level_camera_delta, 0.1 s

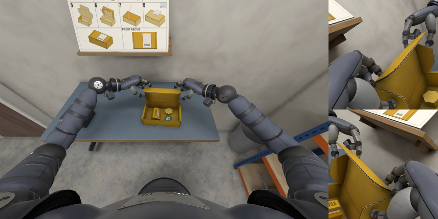R 75 407 427, -56 80 24, -52 -56 65, 28, tips 14 17 124, 15 77 125, 6 44 74, -10 40 66, -21 39 59. L -94 407 442, 57 81 14, -65 55 -52, 27, tips 15 -17 124, 15 -76 125, 6 -43 74, -10 -40 66, -22 -39 60. Base. Head 0 52. Camera 1433, 0 79 62, 100 0 0

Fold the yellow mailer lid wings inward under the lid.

R498506487507495503498t501502499i501499500m500500500l500500500 L500505486505504496498t501498500i501500500m500500500r500500500l500500500 B500500500 E500500
